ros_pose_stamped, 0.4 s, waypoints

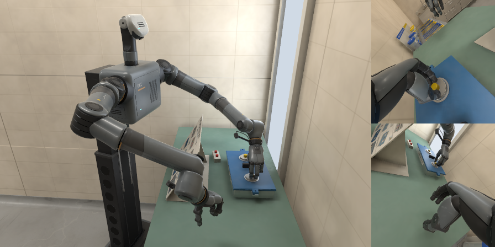R 543 -345 141, 0 1 -100, 39 92 1, 58, tips 16 9 123, 27 83 125, 6 84 124, -13 40 66. L 632 56 85, 1 -1 -100, -35 93 -1, 22, tips 17 -26 124, 25 -65 124, 6 -65 124, -13 -40 66. Base. Camera 758 -1023 810, -36 84 -40, 92 39 -1
right_pose: {position: {x: 0.5432, y: -0.3454, z: 0.1407}, orientation: {x: 0.200, y: 0.980, z: 0.004, w: 0.000}}
right_gripper: {position: 0.0577}
right_thumb: {thumb_x: 0.0164, thumb_y: 0.0093, thumb_z: 0.1233}
right_index: {index_x: 0.0269, index_y: 0.0834, index_z: 0.1245}
right_middle: {middle_x: 0.0056, middle_y: 0.0836, middle_z: 0.1243}
right_ring: {ring_x: -0.0131, ring_y: 0.0401, ring_z: 0.0663}
left_pose: {position: {x: 0.6325, y: 0.0565, z: 0.0849}, orientation: {x: -0.180, y: 0.984, z: -0.003, w: 0.003}}
left_gripper: {position: 0.0220}
left_thumb: {thumb_x: 0.0167, thumb_y: -0.0265, thumb_z: 0.1237}
left_index: {index_x: 0.0251, index_y: -0.0648, index_z: 0.1242}
left_middle: {middle_x: 0.0056, middle_y: -0.0651, middle_z: 0.1242}
left_ring: {ring_x: -0.0131, ring_y: -0.0400, ring_z: 0.0662}
base: {forward: 0.0000, left: 0.0000, turn_left: 0.000}

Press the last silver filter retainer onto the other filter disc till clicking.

right_pose: {position: {x: 0.5461, y: -0.3453, z: 0.1390}, orientation: {x: 0.200, y: 0.980, z: 0.004, w: -0.001}}
right_gripper: {position: 0.0576}
right_thumb: {thumb_x: 0.0163, thumb_y: 0.0094, thumb_z: 0.1234}
right_index: {index_x: 0.0267, index_y: 0.0836, index_z: 0.1245}
right_middle: {middle_x: 0.0056, middle_y: 0.0834, middle_z: 0.1242}
right_ring: {ring_x: -0.0131, ring_y: 0.0401, ring_z: 0.0664}
left_pose: {position: {x: 0.6314, y: 0.0579, z: 0.0735}, orientation: {x: -0.179, y: 0.984, z: -0.001, w: -0.001}}
left_gripper: {position: 0.0211}
left_thumb: {thumb_x: 0.0167, thumb_y: -0.0288, thumb_z: 0.1237}
left_index: {index_x: 0.0256, index_y: -0.0655, index_z: 0.1242}
left_middle: {middle_x: 0.0056, middle_y: -0.0654, middle_z: 0.1241}
left_ring: {ring_x: -0.0132, ring_y: -0.0400, ring_z: 0.0659}
